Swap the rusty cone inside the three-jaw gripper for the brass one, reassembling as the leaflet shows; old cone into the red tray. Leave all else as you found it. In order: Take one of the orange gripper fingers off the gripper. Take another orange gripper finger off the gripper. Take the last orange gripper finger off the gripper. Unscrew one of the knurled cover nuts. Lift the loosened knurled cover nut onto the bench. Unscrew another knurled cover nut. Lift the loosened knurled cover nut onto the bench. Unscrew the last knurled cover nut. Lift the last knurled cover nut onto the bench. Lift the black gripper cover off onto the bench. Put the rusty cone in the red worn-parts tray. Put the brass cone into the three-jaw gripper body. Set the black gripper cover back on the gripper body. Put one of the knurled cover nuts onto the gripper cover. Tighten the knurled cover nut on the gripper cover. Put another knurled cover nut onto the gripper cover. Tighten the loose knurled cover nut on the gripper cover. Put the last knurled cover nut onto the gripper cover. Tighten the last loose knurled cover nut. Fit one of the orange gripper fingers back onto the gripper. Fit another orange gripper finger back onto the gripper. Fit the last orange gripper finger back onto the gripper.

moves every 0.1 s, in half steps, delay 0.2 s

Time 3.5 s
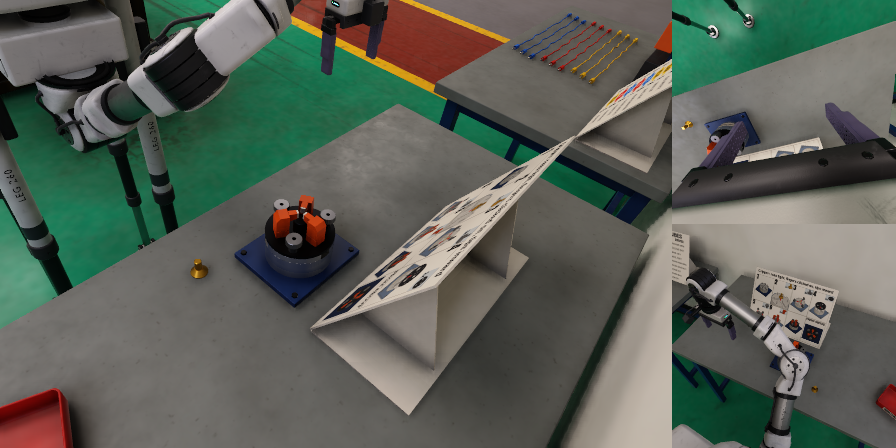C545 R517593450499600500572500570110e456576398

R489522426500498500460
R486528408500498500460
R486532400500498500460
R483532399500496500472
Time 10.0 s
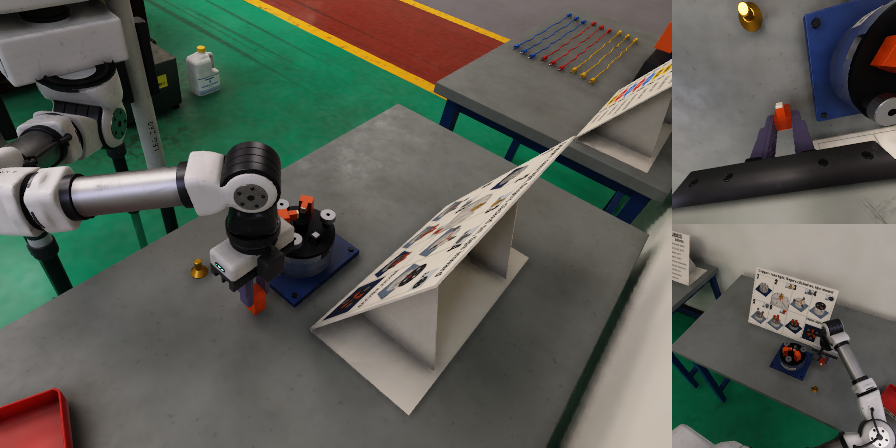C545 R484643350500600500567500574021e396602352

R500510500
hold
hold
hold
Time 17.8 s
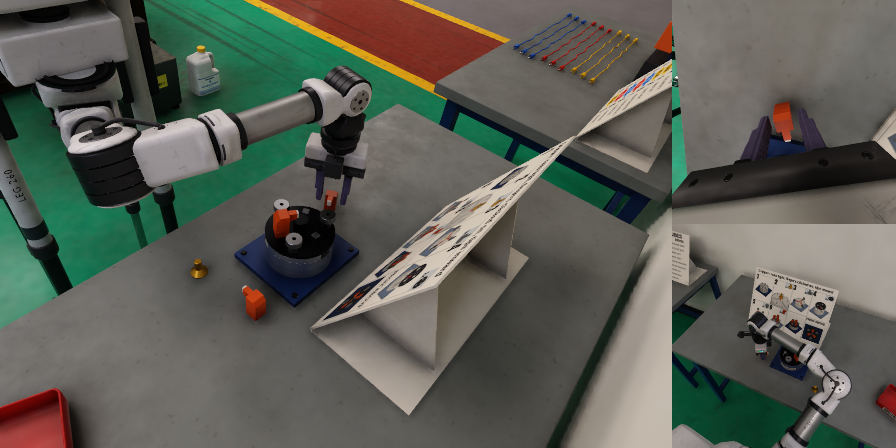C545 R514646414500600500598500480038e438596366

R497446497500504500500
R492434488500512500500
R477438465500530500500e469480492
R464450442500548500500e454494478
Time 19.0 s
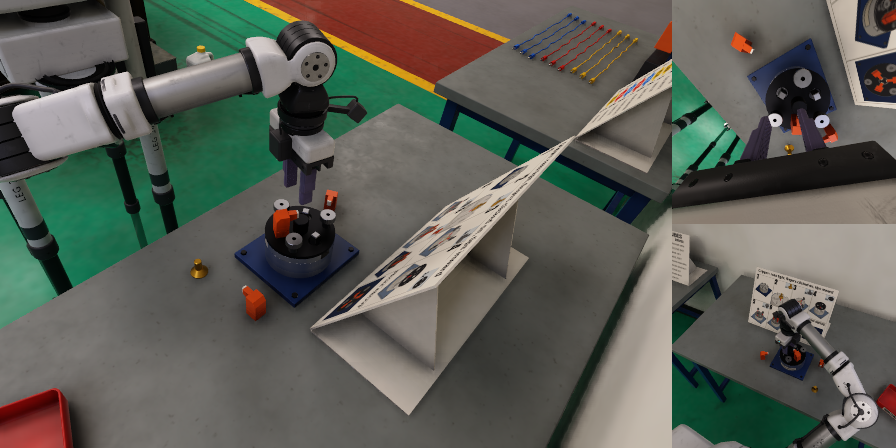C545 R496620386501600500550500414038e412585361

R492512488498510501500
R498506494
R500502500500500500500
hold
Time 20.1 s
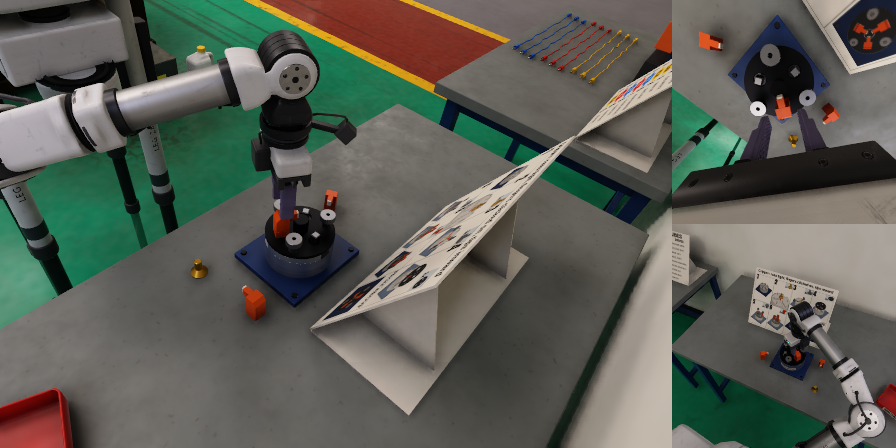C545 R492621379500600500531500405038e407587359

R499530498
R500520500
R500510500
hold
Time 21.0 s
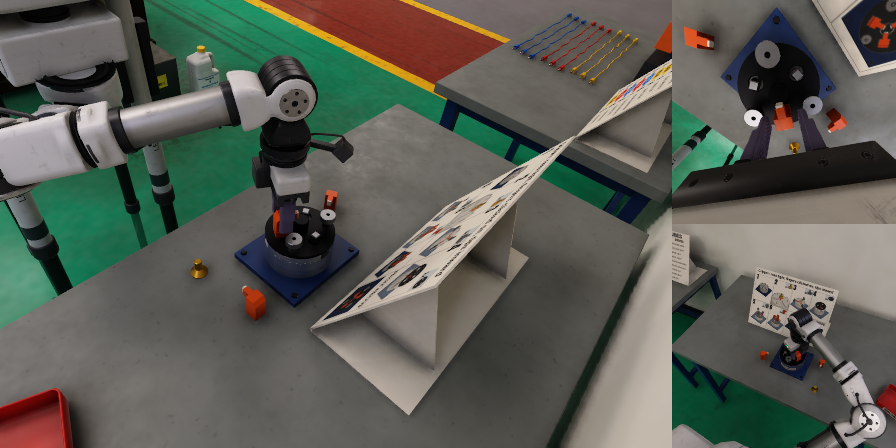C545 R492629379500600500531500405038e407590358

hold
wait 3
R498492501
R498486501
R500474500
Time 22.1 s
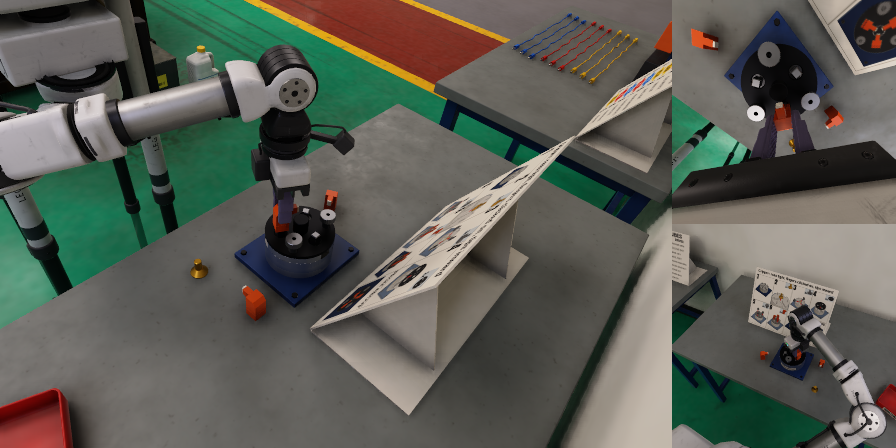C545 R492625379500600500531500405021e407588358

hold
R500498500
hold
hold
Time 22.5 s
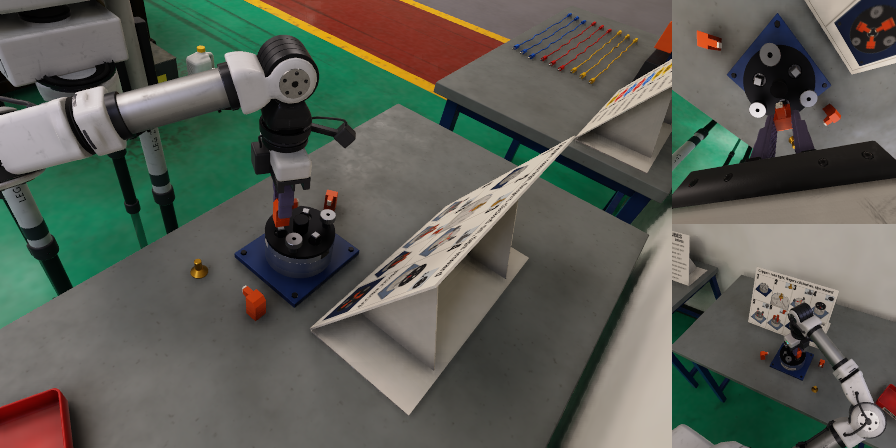C545 R492622379500600500531500405021e407587359

hold
R495498491
R489498476
R477506450
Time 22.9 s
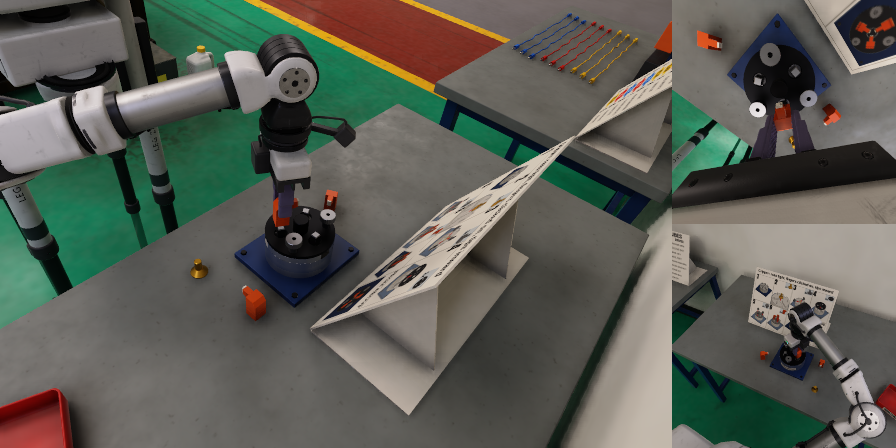C545 R492622379500600500531500405021e407587359

R467520428
R458530412
R454532407
R454532405
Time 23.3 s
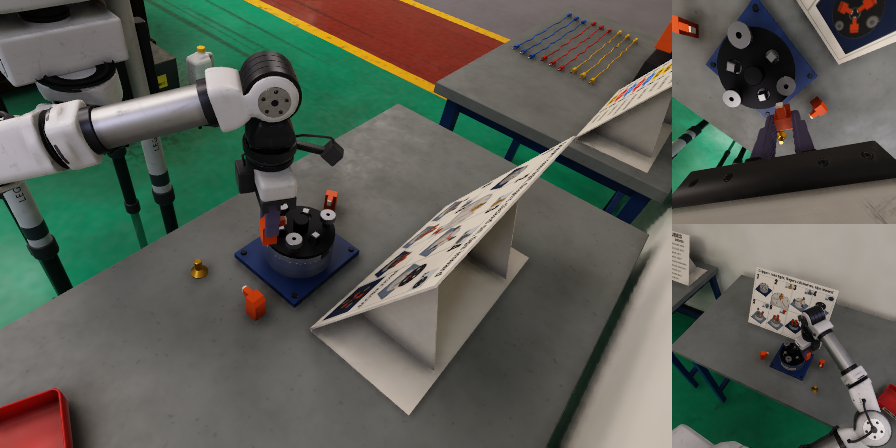C545 R486624368500600500531500405021e402590357

R454534405
R454534405
R457534410
R466538426
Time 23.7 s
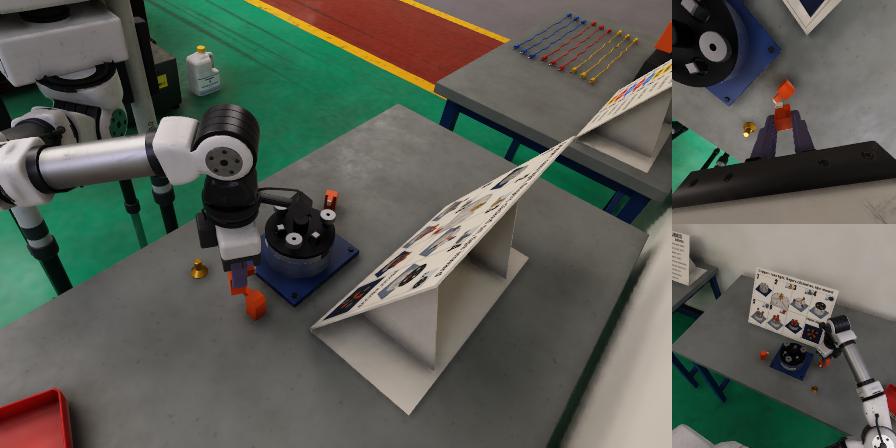C545 R477631348500600500531500405021e391596354

R474546445
R485548471
R495546489
R500534500
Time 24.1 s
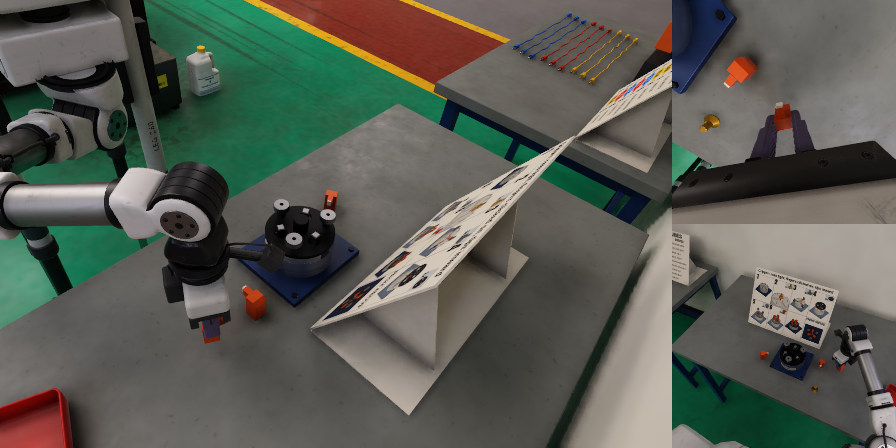C545 R470640334500600500531500405021e385602353

R502522499500500500517
R500510500
hold
hold
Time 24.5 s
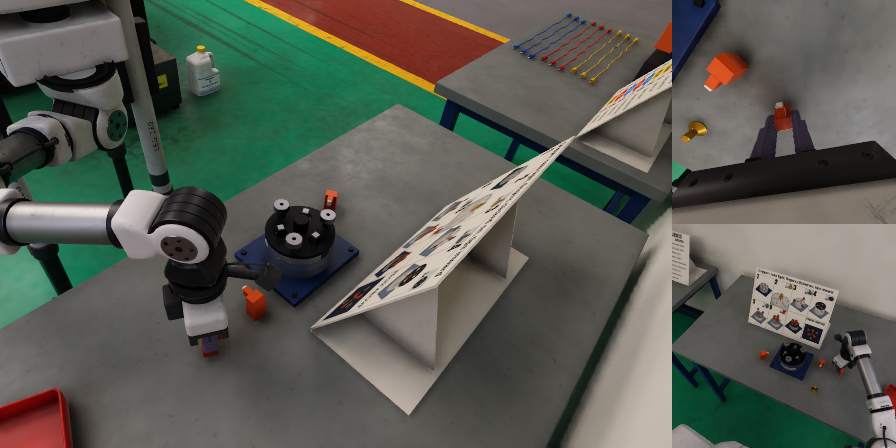C545 R470646333500600500531500405021e383606352

hold
hold
hold
hold
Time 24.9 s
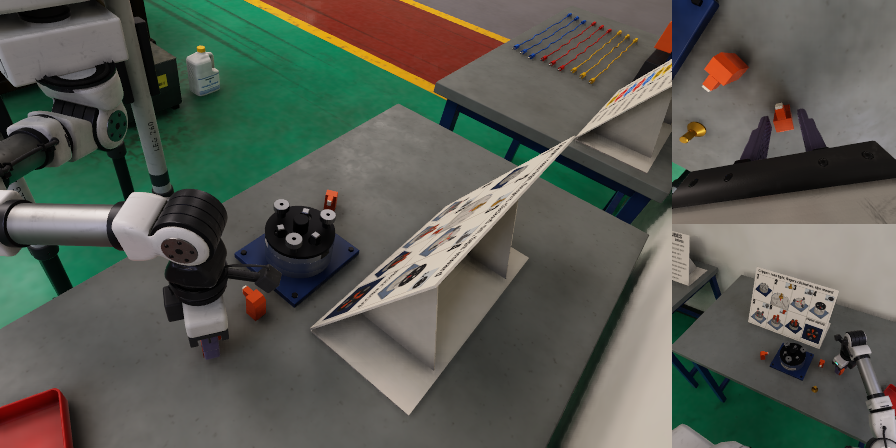C545 R470647333500600500531500405038e383606352

R500486500
R500472500
R500454500
R502444501500502500500
R507450508500516500500
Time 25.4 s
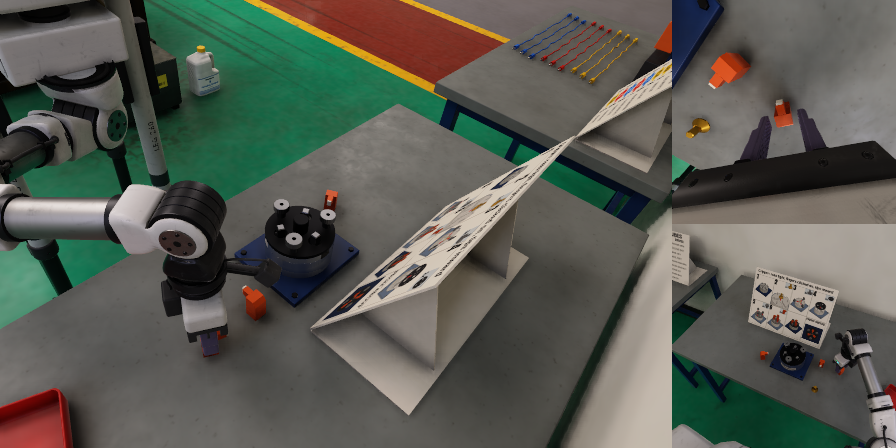C545 R470644333500600500531500405038e384605352

R512466519500532500500
R521480529500554500500
R530484539500570500500
R534486546500578500500
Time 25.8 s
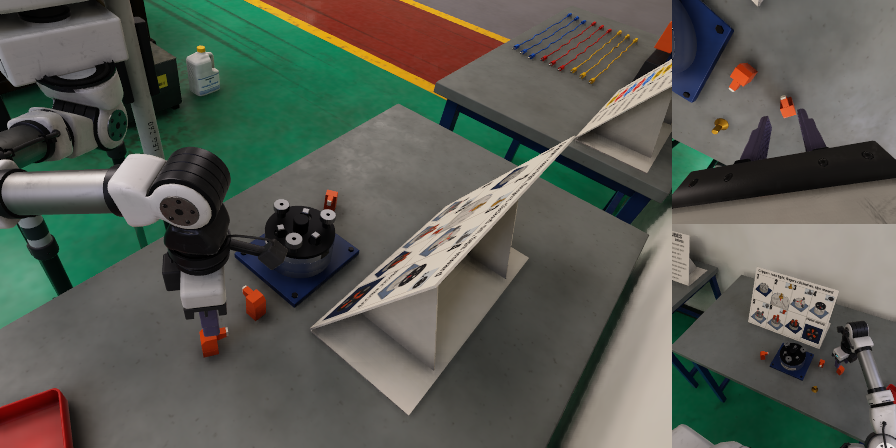C545 R471634336500600500516500401038e386599354

R534486546500582500500
R534484546502582499500
R534484546502582499500e527470513
R534484546500582500500e530490504
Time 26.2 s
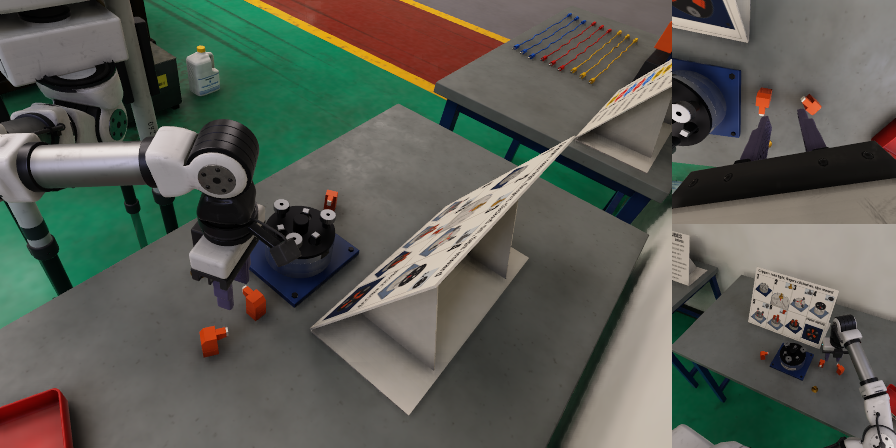C545 R478631345500600500461500408038e390592356

R534486546499582498500e533488505
R534486544499582498500e534496503
R534484544500582500500e535494505
R534484546502582499500e540502501
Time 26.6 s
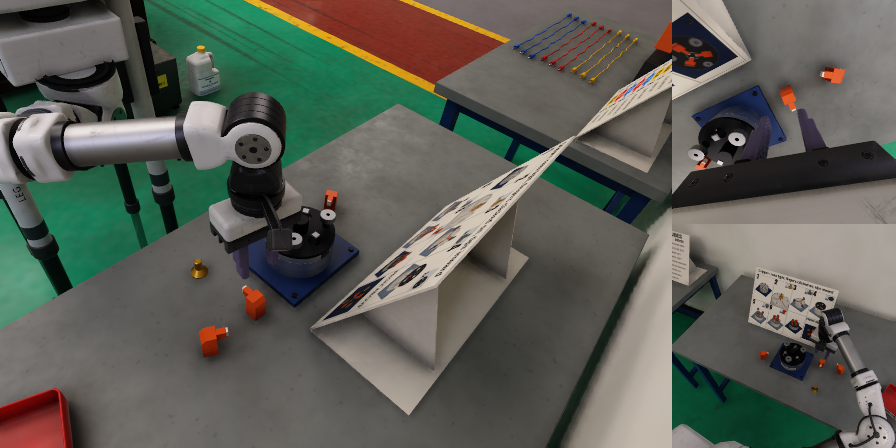C545 R486628355500600500417500445038e397588358

R534486546500582500500e537494506
R532488545500580500500e534488511
R531492541500574500500e533498507
R524502533501558498500e525506501
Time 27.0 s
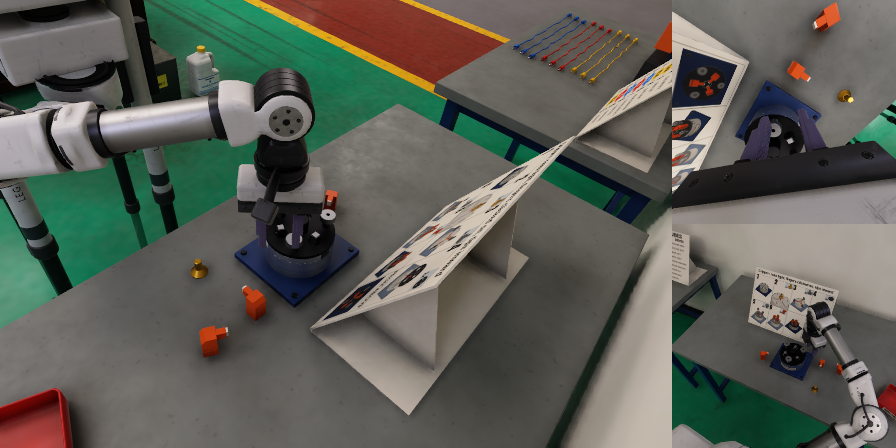C545 R493624364500600500400500500038e404587358

R516510520502538499500
R507508508500520500500
R503504503
hold
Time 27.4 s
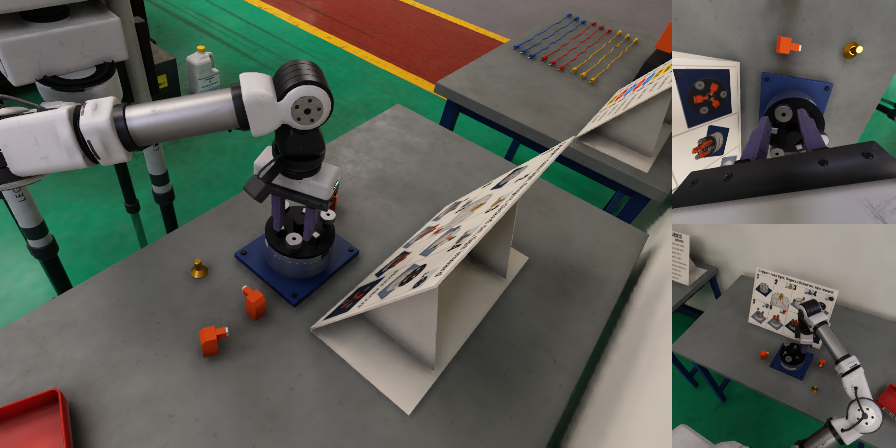C545 R497625370500600500407500536038e410587360

hold
hold
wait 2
R500502500500516500500
R500506500500534500500e501510496
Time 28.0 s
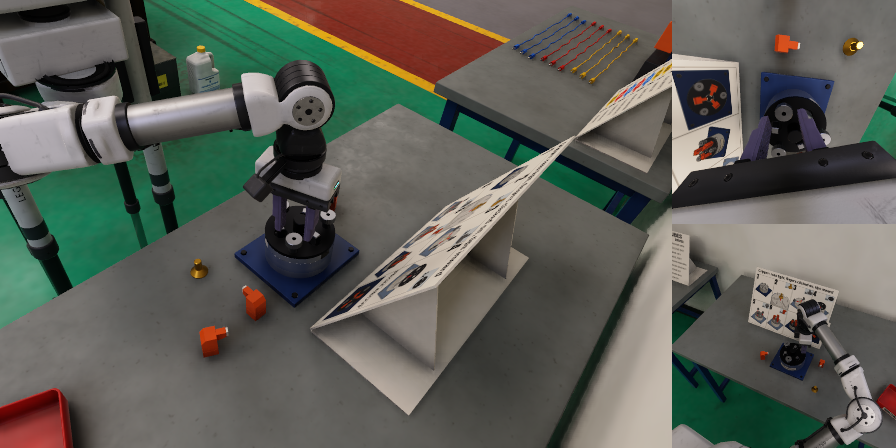C545 R497625370500600500407500537038e410587360

R500508500500550500500e504520491
R500512500502558499500
R501520502500546500500
R500528500500526500500
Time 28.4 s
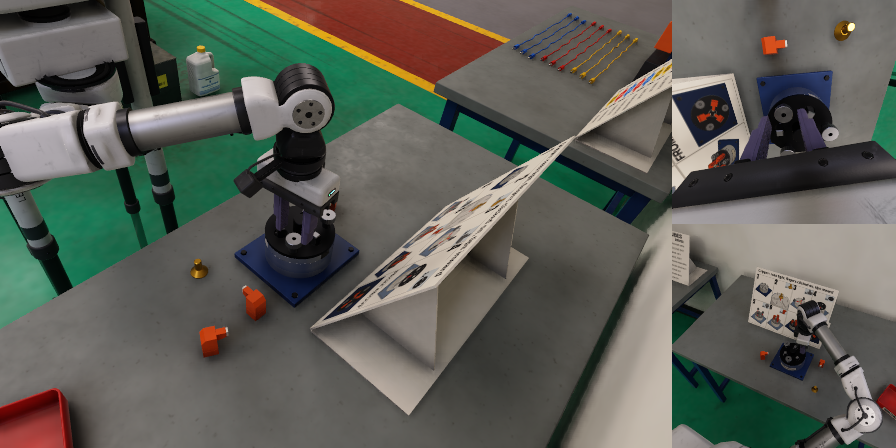C545 R497627370500600500420500560038e410588359

R500530500
R499526498500502500476
R500514500
hold
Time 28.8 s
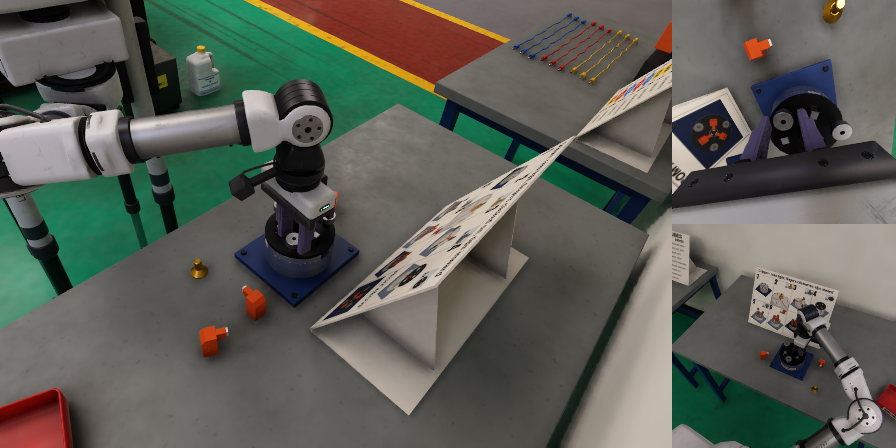C545 R497632370500600500432500573038e409589358

hold
hold
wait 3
R498500501500452500500
R498500501500404500500
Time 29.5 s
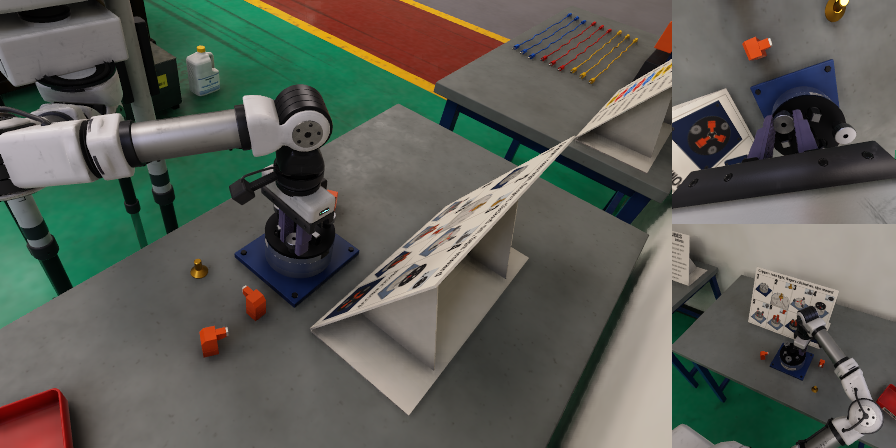C545 R497633370500600500432500573026e409590358

R498500501500382500500
R500500500500382500500
R500500500498380501500e515540487
R500500500498380501500e510530491
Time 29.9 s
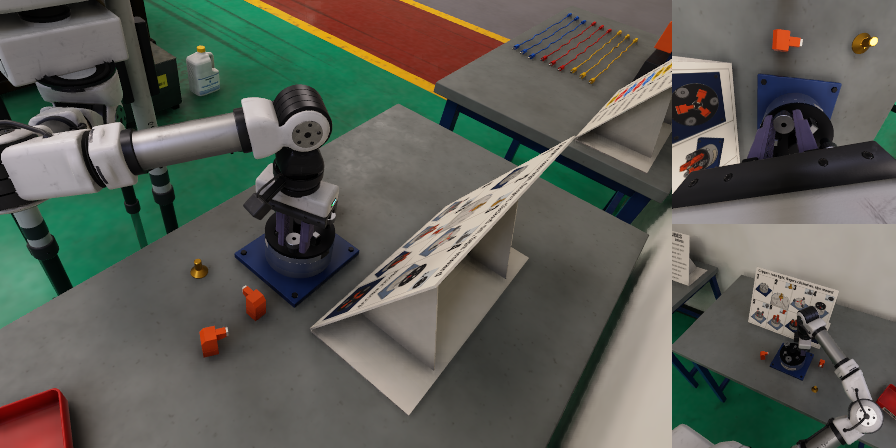C545 R497633370500600500404500528026e410594356

R500500500498380501500e504506499
R500500500498382501500
R500500500498382501500e501494502
R500500500499380502500e501496502
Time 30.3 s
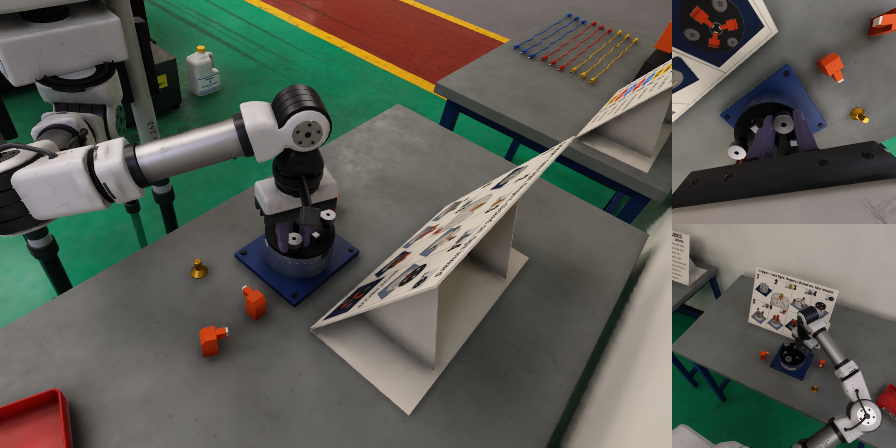C545 R497633370500600500416501446026e412599355

R500500500499380502500
R500500500498380501500e500498500
R500500500498382501500
R501500502498382501500e501494502
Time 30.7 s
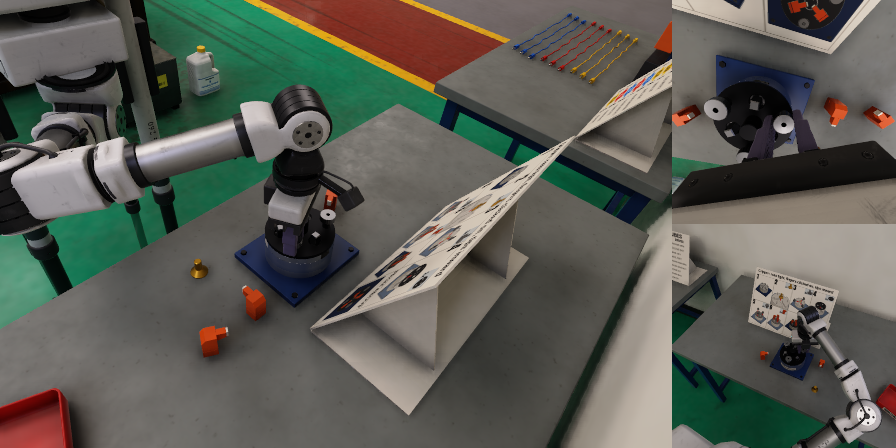C545 R497633370500600500485500401026e412600354

R501500502498380501500e499494502
R501500502500380500500e498498501
R501500502500380500500e498496501
R501500502500380500500
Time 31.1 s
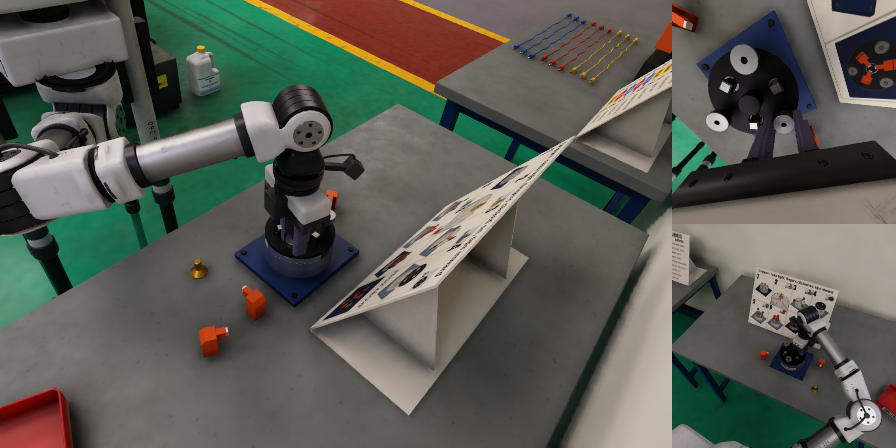C545 R497633370500600500564500423026e412599355

R501500502500382500500e498498501
R501500502500382500500e498498501
R499500502498380501500
R499500502498380501500e498498501
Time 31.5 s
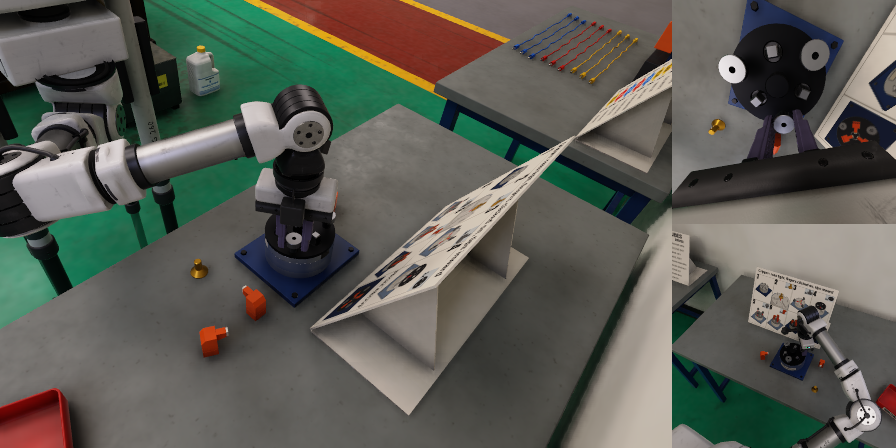C545 R497633370500600500600500497026e412600355

R499500502500380500500
R499500502501380502500e502504499
R499500502499380502500e501496502
R499500502499390502514
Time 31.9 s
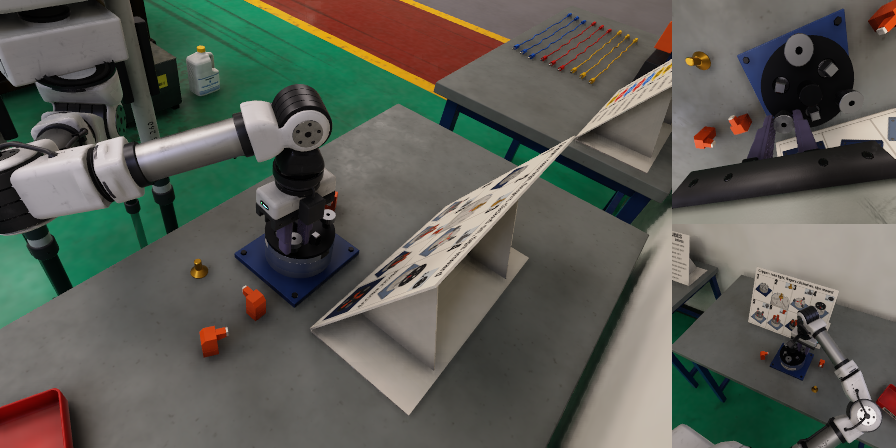C545 R497633370501600500568499573026e412600354

R498500501498428501509
hold
hold
hold
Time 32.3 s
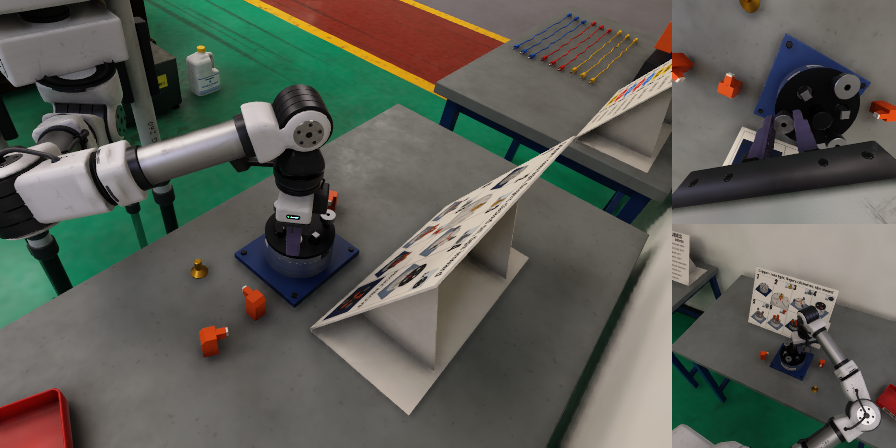C545 R497633370500600500502500600026e412601354

R500500500500500500500
R500500500500508500500
R500500500500550500500
R500500500500596500500
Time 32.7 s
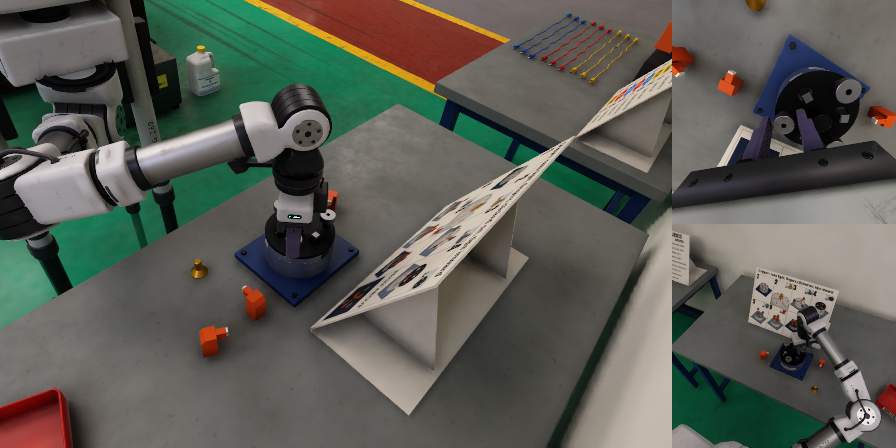C545 R497633370500600500500500600035e412601354

R500500500502620499500e489462512
R500500500502624499500
R500500500500626500500
R501500502500626500500
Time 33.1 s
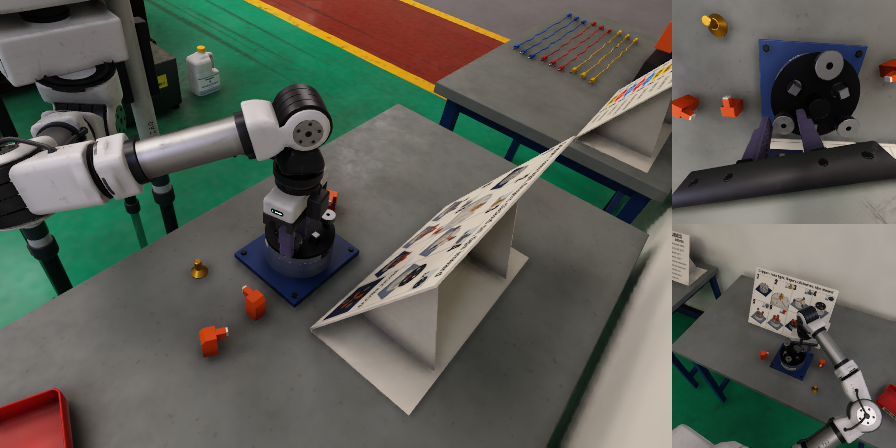C545 R497633370500600500553500585035e411597355

R500500500502626499500e493488504
R499500498501624498500e498500499
R500500500499624498500e501506498
R501500502500626500500e501498502
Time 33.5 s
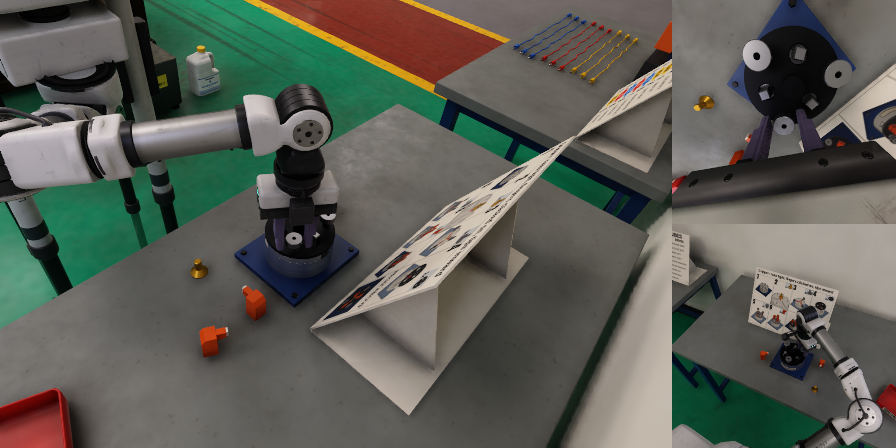C545 R497633370500600500597500522035e409590358

R500500500502626499500e502502499
R499500498502626499500e498498501
R500500500500626500500e499502498
R500500500500626500500e498498501
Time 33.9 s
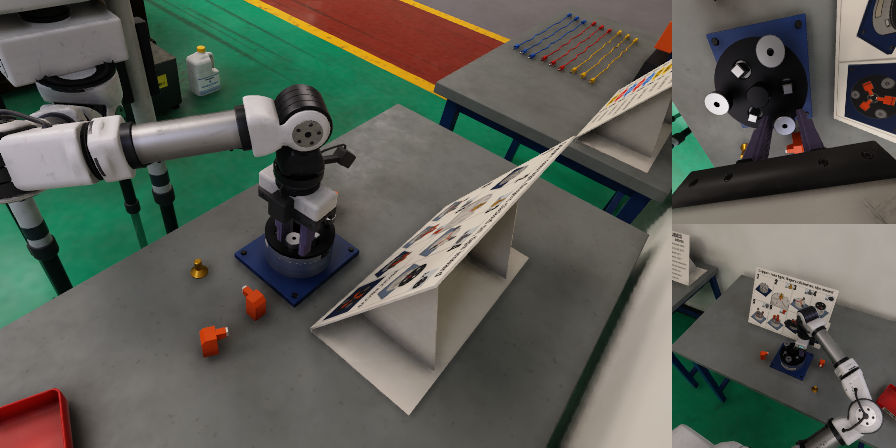C545 R497633370500600500571500430035e409591358

R500500500500624500500e500500500
R500500500500624500500e496498501
R501498502500626500500e500502500
R500500500500626500500e498498501
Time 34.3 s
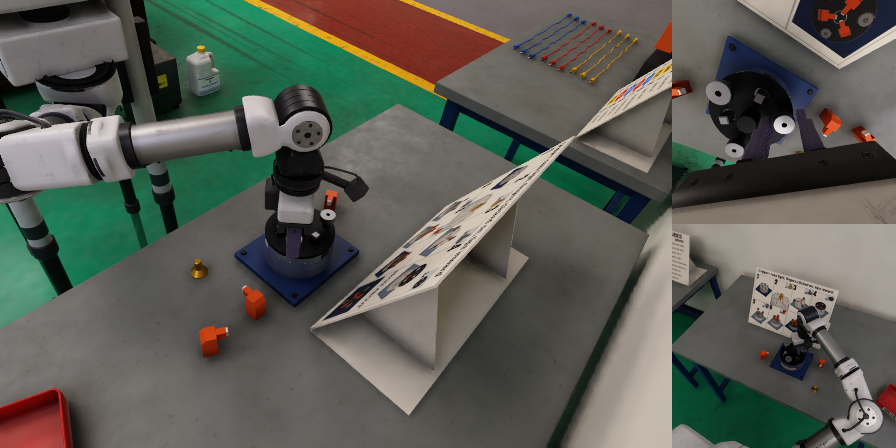C545 R497633370500600500500500400035e409591358

R500500500500626500500e498502499
R500500500500626500500e498496501
R500500500500626500500e500502500
R500500500500626500500e496498501
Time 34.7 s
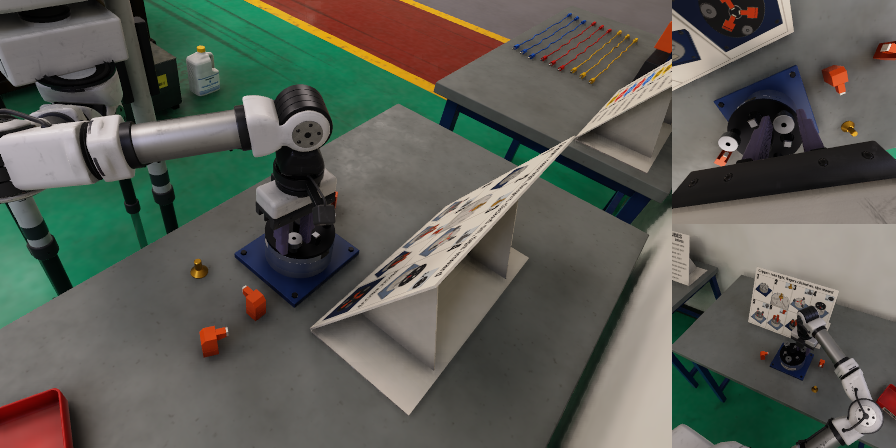C545 R497633370500600500416500446035e409590358

R500500500499624498500e500502500
R500500500500624500500
R500500500502626499500e498484507
R500498500500618500479e499494502
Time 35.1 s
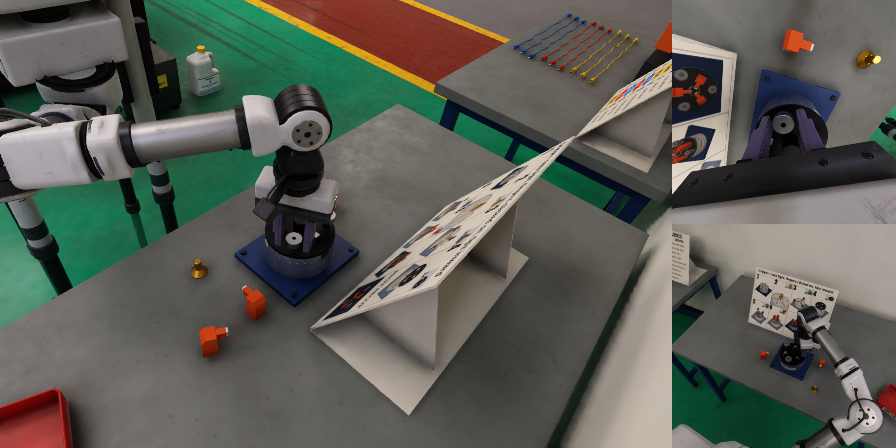C545 R497633370500600500405500532035e409590358

R500500500500576500500
R500502500500530500500
hold
R500500500
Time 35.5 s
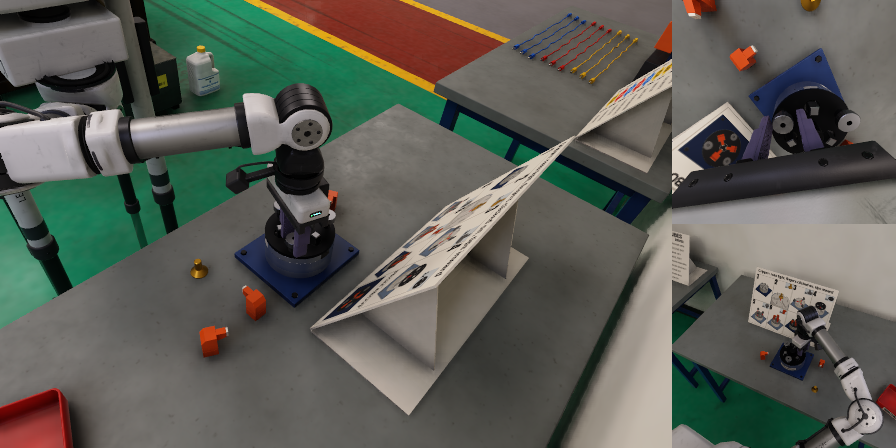C545 R497633370500600500454500589035e409588359

hold
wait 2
R499500502500450500500
R498500501500400500500
R498500501500374500500
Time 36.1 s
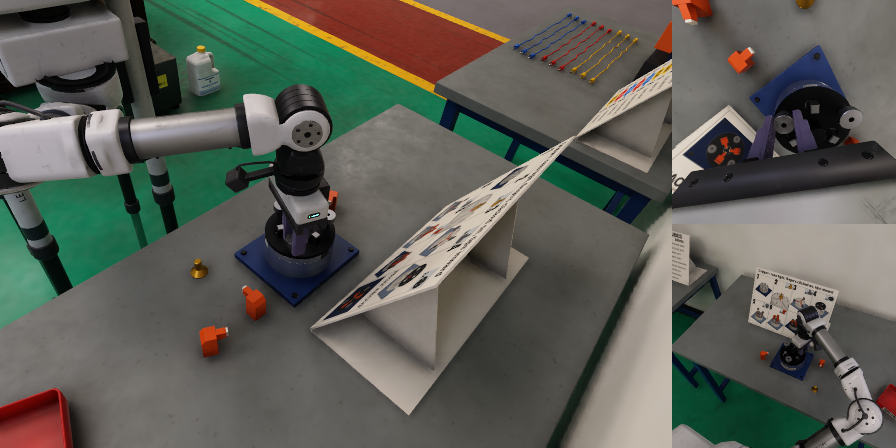C545 R497633370500600500457500590025e409588359

R500500500500372500500e512542484
R500500500498372501500
R500500500498374501500
R500500500498374501500e507514496
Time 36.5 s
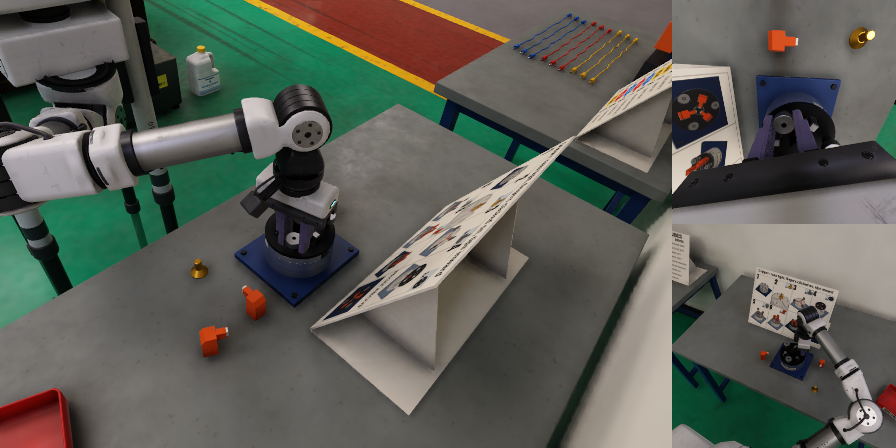C545 R497633370500600500406500533025e410595356

R500500500500374500500e501506498
R500500500501374502500e502502499
R500500500499376502500e502498501
R500500500498376501500
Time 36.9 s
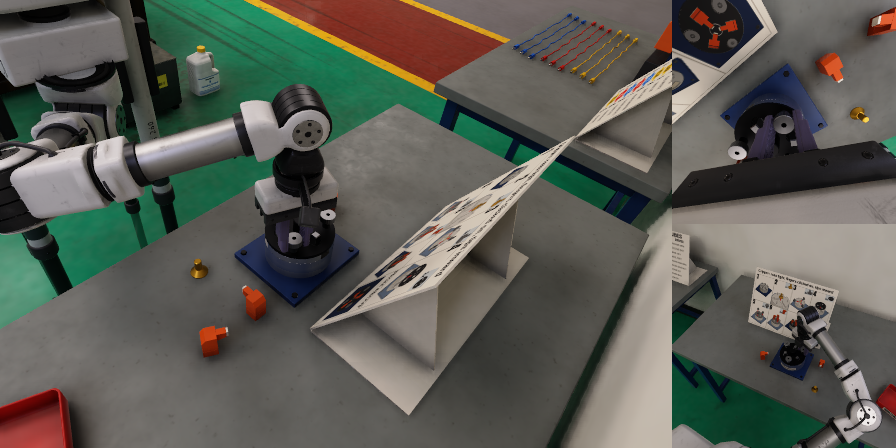C545 R497633370500600500410500456025e412599355

R500500500498374501500e499492502
R500500500498374501500
R500500500498374501500e498496501
R501500502500374500500e500500500
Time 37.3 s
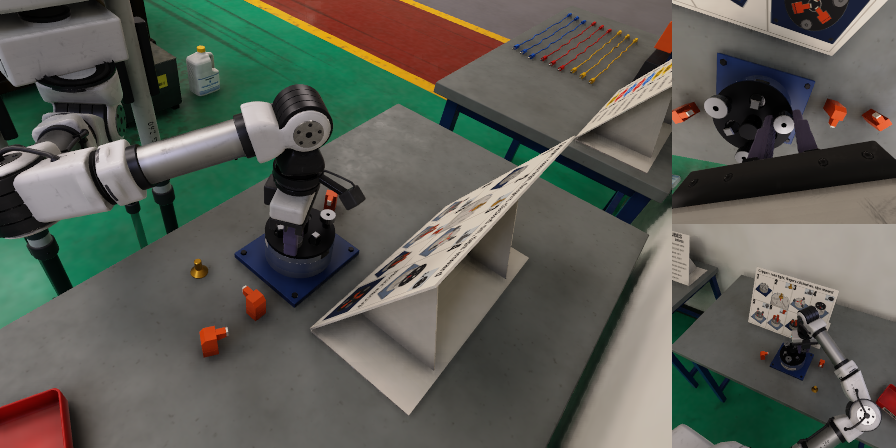C545 R497633370500600500488500401025e412600355

R501500502500374500500e500500500
R501500502498374501500e498498501
R501500502498374501500
R501500502500374500500e499494502
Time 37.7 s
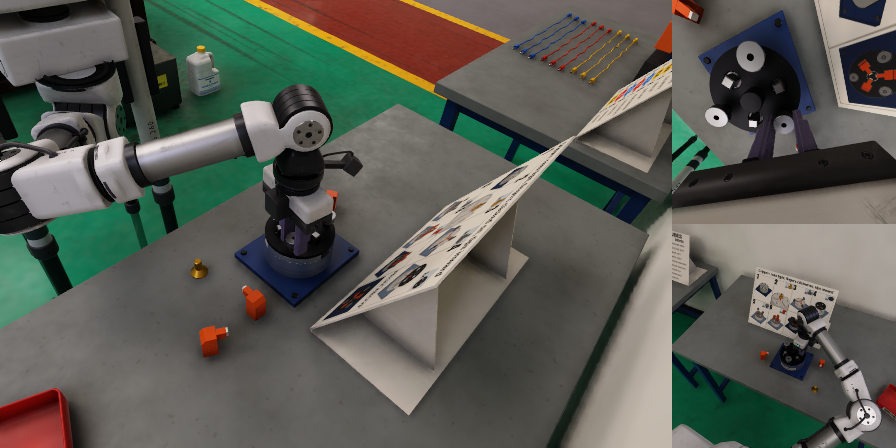C545 R497633370500600500570500429025e412599355

R501500502500374500500
R501500502500376500500e500500500
R499500502501374502500e500498500
R499500502498374501500
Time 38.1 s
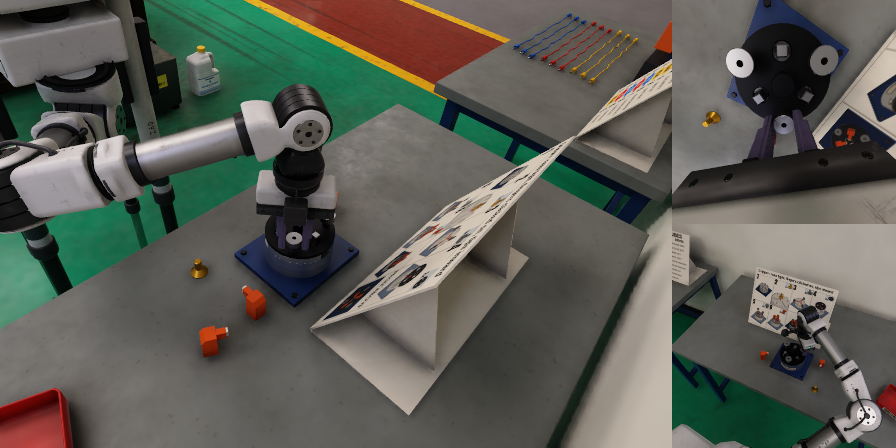C545 R497633370500600500600500500025e412599355

R499500502498374501500e501496502
R499500502499374502500
R499500502499382502515
R498500501501424502510
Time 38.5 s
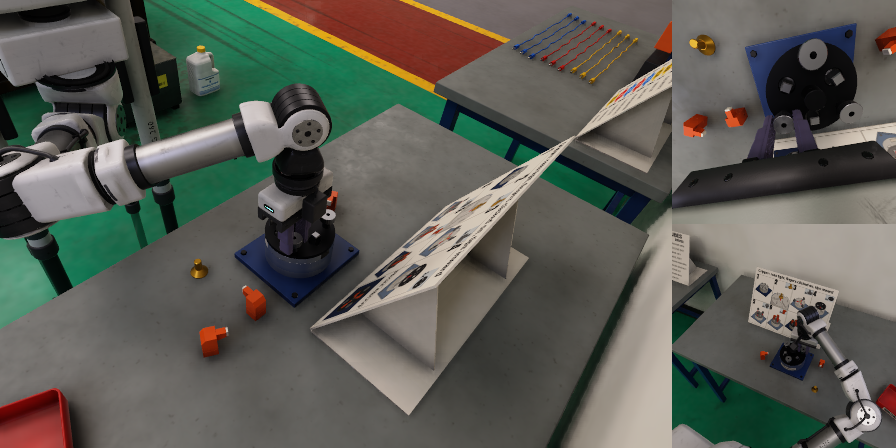C545 R497633370501600500554500584025e412600354

hold
R500500500498496501500
hold
R500500500500500500500
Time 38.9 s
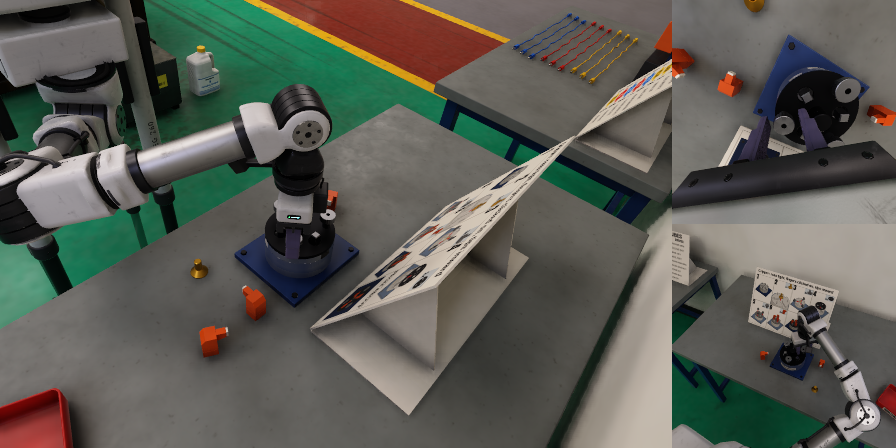C545 R497633370500600501501499600040e413603354

R500498500500508500500
R500500500500550500500
R500500500500596500500e492468509
R500500500502620499500
